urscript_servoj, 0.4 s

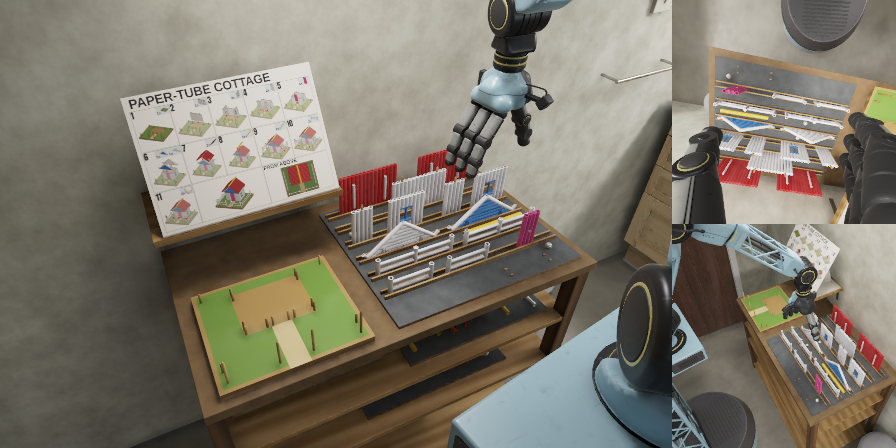R joints 48 23 26 112 -13 48 -105, 584 -260 338, 0 0 -100, 0 100 0, 152, tips 0 -92 176, 30 90 178, 0 90 178, -30 90 178. Torso joints 604. Base. Camera -28 493 870, 68 -40 -62, -53 -85 -3
servoj([0.8406, 0.3947, 0.4607, 1.9560, -0.2290, 0.8423, -1.8277])
rq_move(0)
set_thumb([0.000, -0.092, 0.176])
set_index([0.030, 0.090, 0.178])
set_middle([0.000, 0.090, 0.178])
set_ring([-0.030, 0.090, 0.178])
set_torso([0.604])
set_base([0.000, 0.000, 0.0000])

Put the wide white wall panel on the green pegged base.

servoj([0.8387, 0.3940, 0.4601, 1.9567, -0.2306, 0.8413, -1.8253])
set_base([0.014, 0.000, -0.0684])
